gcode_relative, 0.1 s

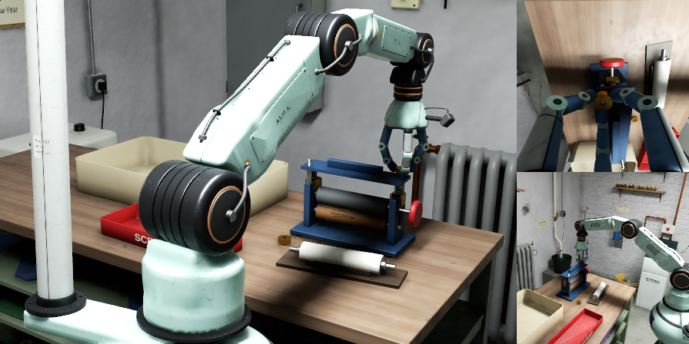R 641 -149 182, -1 0 -100, -77 64 1, 24, tips 0 -19 147, 17 10 146, -17 10 146. Base. Camera -835 -469 638, 87 39 -30, 41 -91 0

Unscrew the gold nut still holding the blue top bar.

G91 G1 X-0.3 Y0.8 Z1.0 A0.1 B0.1 C2.6 S8.7
